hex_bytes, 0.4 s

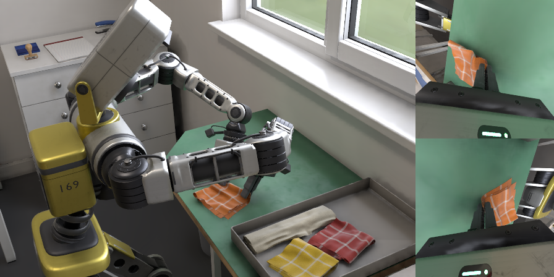R 69 854 1140, -48 85 -24, -62 -52 -59, 5. L 7 854 1204, -26 85 -46, 62 51 59, 3. Base. Camera 875, -3 50 86, 100 5 0

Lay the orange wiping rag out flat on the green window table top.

800800800800800800F0380C78F800800800800B22800800800
